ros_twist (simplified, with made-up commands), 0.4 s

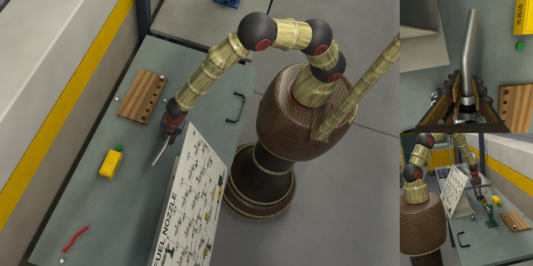R 568 281 177, 11 -2 -99, 99 -8 11, 19. Base. Camera 406 936 1556, 2 -46 -89, -97 -23 9

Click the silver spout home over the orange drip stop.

twist: {linear: {x: 0.010, y: -0.001, z: 0.004}, angular: {x: 0.10, y: 0.82, z: -0.02}}
gripper: {position: 0.000}
cmd_vel: {linear: {x: 0.000, y: 0.000}, angular: {z: 0.000}}
